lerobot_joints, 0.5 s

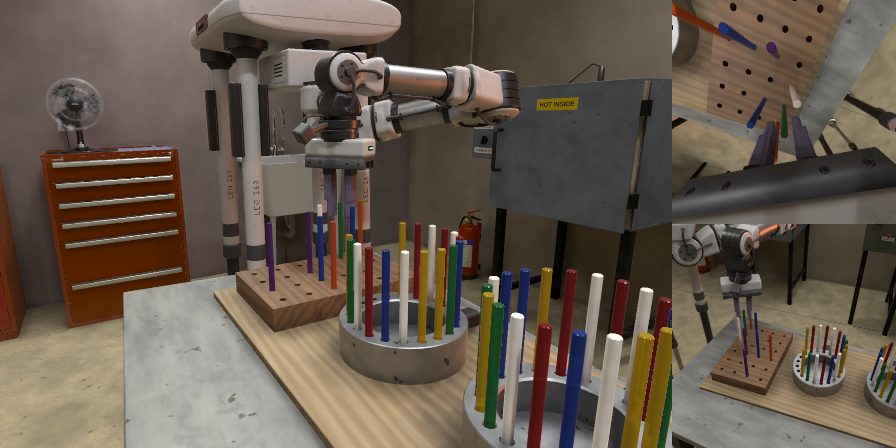R joints -47 99 74 139 72 94 -37, 519 -125 132, 0 0 -100, -83 -56 0, 22. Torso joints 627. Base. Camera 1190 -480 289, -86 45 -23, 46 89 -2
{"j1.pos": -46.9, "j2.pos": 98.6, "j3.pos": 74.2, "j4.pos": 138.5, "j5.pos": 72.3, "j6.pos": 93.6, "j7.pos": -37.3, "grip.pos": 20, "t1.pos": 626.9, "forward.pos": 0.0, "left.pos": 0.0, "turn_left.pos": 0.0}

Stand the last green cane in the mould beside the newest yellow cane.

{"j1.pos": -46.9, "j2.pos": 98.7, "j3.pos": 74.1, "j4.pos": 138.5, "j5.pos": 72.2, "j6.pos": 93.7, "j7.pos": -37.3, "grip.pos": 0, "t1.pos": 626.9, "forward.pos": 0.0, "left.pos": 0.0, "turn_left.pos": 0.0}
